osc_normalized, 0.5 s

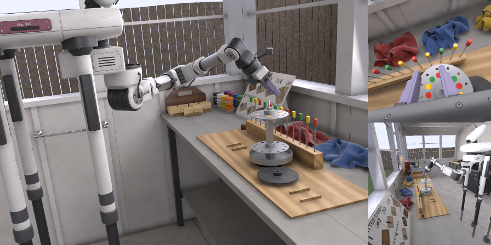R 782 -96 1120, 64 -8 -77, -10 -99 2, 34. Base. Camera 111 -1238 1376, 25 93 -26, 96 -28 -8

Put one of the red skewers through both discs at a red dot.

[0.246, 0.119, -0.121, 0.051, 0.502, 0.084, 0.38, 0.000, 0.000, 0.000]
